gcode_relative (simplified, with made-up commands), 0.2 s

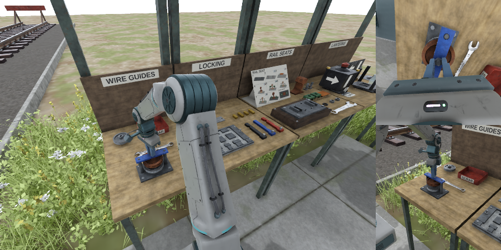R 570 2 926, 1 0 -100, 94 34 1, 18. Base. Camera 0 109 1504, 70 -38 -60, -48 -88 0

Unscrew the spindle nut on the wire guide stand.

G91 G1 X-0.7 Y-0.1 Z0.1 A-0.3 B0.3 C23.9 S0.0
